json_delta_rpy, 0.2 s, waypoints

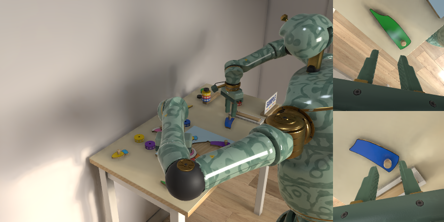R 511 -224 47, 0 0 -100, 89 -45 0, 36. L 420 324 125, 0 0 -100, -86 -50 0, 35. Base. Camera -117 1014 826, 55 -68 -49, -78 -62 -3

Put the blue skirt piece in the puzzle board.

{"right": {"position": {"x": -0.3, "y": -0.2, "z": -3.2}, "rotation": {"roll": 0.0, "pitch": 0.0, "yaw": -0.1}}, "left": {"position": {"x": 0.0, "y": -0.1, "z": 0.0}}}
